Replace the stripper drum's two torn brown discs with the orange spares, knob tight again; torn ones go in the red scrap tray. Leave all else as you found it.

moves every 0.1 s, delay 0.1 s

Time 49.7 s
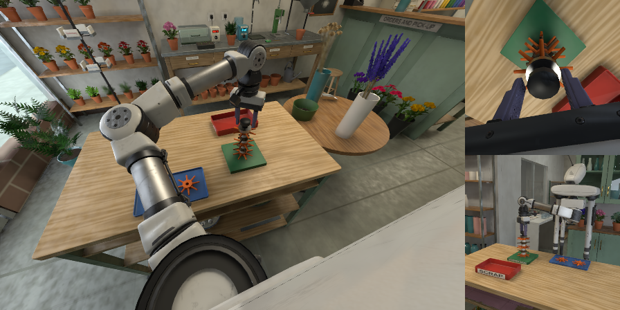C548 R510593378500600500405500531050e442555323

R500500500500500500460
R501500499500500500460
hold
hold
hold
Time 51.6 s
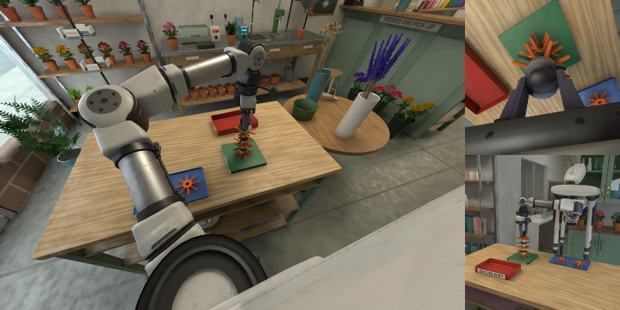C548 R509592378500600499523499403039e442543319

R503498501501444501500e502499501
R503498501501444501500
R502498501501444501500e501502502
R502498501501443501500e501502502
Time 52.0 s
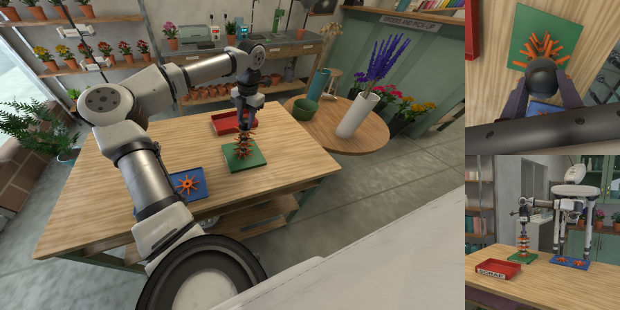C548 R509592377501600499591499458039e442543318

R502498501501443501500
R502498502501444501500e502498501
R502497502501444502500e502499501
R501497502501444502500e503500502
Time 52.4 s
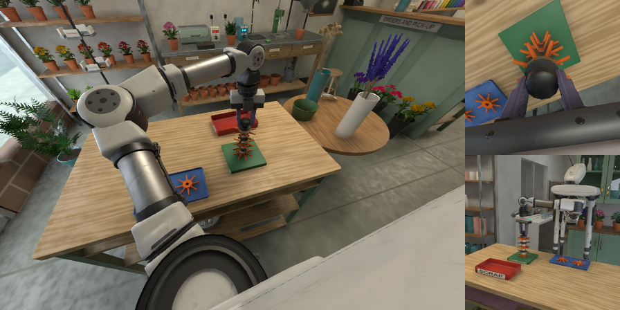C548 R509592377501600499593499537039e442543319

R501497502501444502500e503499501
R501497501500443502500
R501497501500443502500e503497501
R501497501500444502500e503498502
